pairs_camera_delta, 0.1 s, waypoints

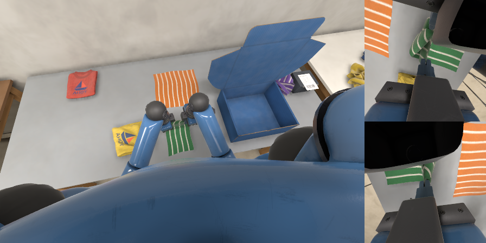R 25 -2 761, -17 31 94, -28 -93 26, 2. L -69 21 752, 12 27 96, 30 91 -29, 2. Base. Camera 1594, 0 -40 -92

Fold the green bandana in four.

R: position x=+10 y=+37 z=-16 rotation rx=-1.9 ry=+0.0 rz=-0.9 grip=+1 | L: position x=+10 y=+41 z=-7 rotation rx=+2.4 ry=-0.7 rz=+0.7 grip=+1 | base forward=+0 left=+1 turn_left=+0.0
